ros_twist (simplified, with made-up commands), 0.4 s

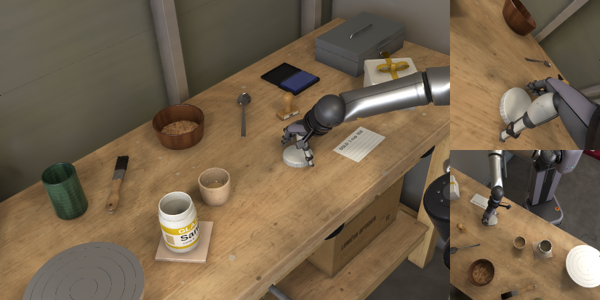R 268 -578 902, 0 0 -100, 50 -87 0, 81, tips 13 -13 102, 17 90 104, 3 92 104, -10 91 101. Camera 419 375 1724, 2 -77 -64, -100 4 -9

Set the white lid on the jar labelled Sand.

twist: {linear: {x: -0.001, y: -0.001, z: -0.007}, angular: {x: 0.00, y: 0.00, z: 0.00}}
gripper: {position: 0.081}
thumb: {thumb_x: 0.000, thumb_y: -0.004, thumb_z: -0.001}
index: {index_x: 0.000, index_y: 0.003, index_z: 0.000}
middle: {middle_x: 0.000, middle_y: -0.008, middle_z: 0.005}
ring: {ring_x: 0.000, ring_y: 0.000, ring_z: 0.000}
